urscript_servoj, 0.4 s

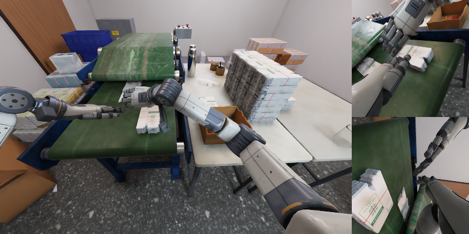R joints 67 10 -57 94 -139 64 144, 542 106 130, 76 -1 -65, 0 100 0, 96, tips 15 -36 106, 21 130 107, 4 130 108, -13 131 105, -31 124 85. L joints 34 65 -10 109 90 -84 -4, 418 255 103, -8 -14 -99, -83 56 -1, 30, tips 56 -104 74, 27 -144 97, 5 -154 102, -18 -145 97, -40 -123 85. Torso joints 450. Camera 122 -4 446, 72 -3 -69, -5 -100 0
servoj([1.1676, 0.1673, -1.0012, 1.6346, -2.4315, 1.1241, 2.5057]) # right
rq_move(0) # right
set_thumb([0.015, -0.036, 0.106]) # right
set_index([0.021, 0.130, 0.107]) # right
set_middle([0.004, 0.130, 0.108]) # right
set_ring([-0.013, 0.131, 0.105]) # right
set_little([-0.031, 0.124, 0.085]) # right
servoj([0.5896, 1.1394, -0.1757, 1.8946, 1.5701, -1.4630, -0.0671]) # left
rq_move(175) # left
set_thumb([0.056, -0.104, 0.074]) # left
set_index([0.027, -0.144, 0.097]) # left
set_middle([0.005, -0.154, 0.102]) # left
set_ring([-0.018, -0.145, 0.097]) # left
set_little([-0.040, -0.123, 0.085]) # left
set_torso([0.450])

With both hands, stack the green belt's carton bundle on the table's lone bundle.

servoj([1.1836, 0.1640, -0.9964, 1.6329, -2.4199, 1.1360, 2.5071]) # right
set_middle([0.004, 0.130, 0.109]) # right
set_ring([-0.013, 0.130, 0.105]) # right
set_little([-0.031, 0.125, 0.083]) # right
servoj([0.6147, 1.1391, -0.1824, 1.8910, 1.5755, -1.4775, -0.0599]) # left
set_thumb([0.056, -0.103, 0.074]) # left
set_ring([-0.017, -0.144, 0.098]) # left
set_little([-0.040, -0.122, 0.085]) # left
set_torso([0.403])
